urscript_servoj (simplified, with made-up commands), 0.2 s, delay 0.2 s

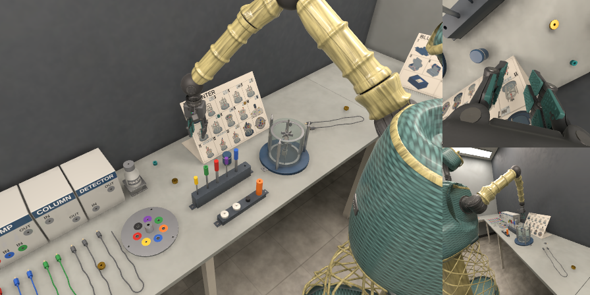R joints 134 27 3 95 -33 -42 101, 763 -431 194, -1 0 -100, 100 -4 -1, 42. Torso joints 724. Base. Camera 440 625 1112, 15 -72 -68, -98 -18 -3
servoj([2.3417, 0.4766, 0.0562, 1.6662, -0.5803, -0.7278, 1.7544])
rq_move(160)
set_torso([0.724])
set_base([0.000, 0.000, 0.0000])

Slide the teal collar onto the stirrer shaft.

servoj([2.1306, 0.4676, 0.2176, 1.3850, -0.6039, -0.8346, 1.5387])
set_base([0.000, 0.000, 0.0002])
